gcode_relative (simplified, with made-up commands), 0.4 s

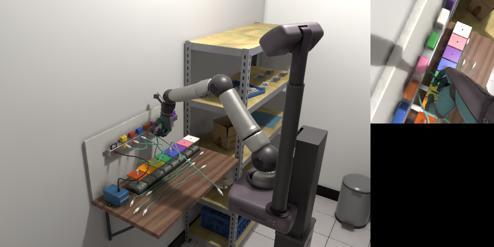R 702 -65 1072, 32 66 -68, -2 -71 -71, 10, tips 17 29 107, 18 65 108, 6 43 74, -10 40 66, -21 39 60. Base. Camera -328 1153 1854, 51 -76 -41, -83 -56 0

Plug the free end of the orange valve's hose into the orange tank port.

G91 G1 X-19.8 Y-12.3 Z15.9 A-14.2 B-3.4 C8.9 S11.5
